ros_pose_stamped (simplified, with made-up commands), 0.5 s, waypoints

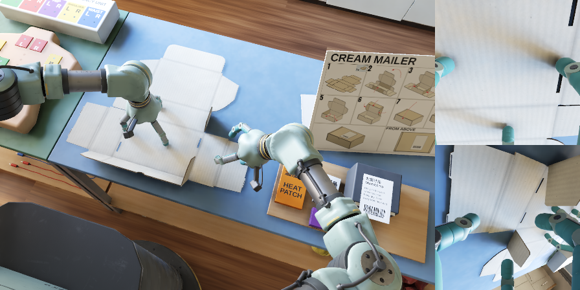R 512 -220 84, 12 54 -83, 18 81 56, 74, tips 0 -45 147, 39 22 146, -39 23 146. L 550 44 16, 1 1 -100, -46 89 0, 128, tips 0 70 147, 64 -38 146, -61 -34 147. Base. Camera 166 -278 921, 39 11 -92, 29 -96 1
right_pose: {position: {x: 0.5124, y: -0.2203, z: 0.0837}, orientation: {x: 0.103, y: 0.951, z: 0.289, w: 0.031}}
right_gripper: {position: 0.0743}
right_thumb: {thumb_x: 0.0000, thumb_y: -0.0454, thumb_z: 0.1471}
right_index: {index_x: 0.0391, index_y: 0.0225, index_z: 0.1464}
right_middle: {middle_x: -0.0389, middle_y: 0.0225, middle_z: 0.1464}
left_pose: {position: {x: 0.5504, y: 0.0442, z: 0.0162}, orientation: {x: -0.237, y: 0.971, z: 0.004, w: 0.006}}
left_gripper: {position: 0.1276}
left_thumb: {thumb_x: 0.0000, thumb_y: 0.0704, thumb_z: 0.1472}
left_index: {index_x: 0.0644, index_y: -0.0381, index_z: 0.1455}
left_middle: {middle_x: -0.0613, middle_y: -0.0341, middle_z: 0.1471}
base: {forward: 0.0000, left: 0.0000, turn_left: 0.000}

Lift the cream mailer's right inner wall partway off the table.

right_pose: {position: {x: 0.5035, y: -0.2440, z: 0.0438}, orientation: {x: 0.104, y: 0.969, z: 0.225, w: 0.022}}
right_gripper: {position: 0.0741}
right_index: {index_x: 0.0395, index_y: 0.0223, index_z: 0.1466}
right_middle: {middle_x: -0.0385, middle_y: 0.0224, middle_z: 0.1466}
left_pose: {position: {x: 0.5458, y: 0.0469, z: -0.0014}, orientation: {x: -0.237, y: 0.971, z: 0.000, w: -0.002}}
left_gripper: {position: 0.1314}
left_thumb: {thumb_x: 0.0000, thumb_y: 0.0749, thumb_z: 0.1462}
left_index: {index_x: 0.0617, index_y: -0.0353, index_z: 0.1468}
left_middle: {middle_x: -0.0637, middle_y: -0.0391, middle_z: 0.1470}
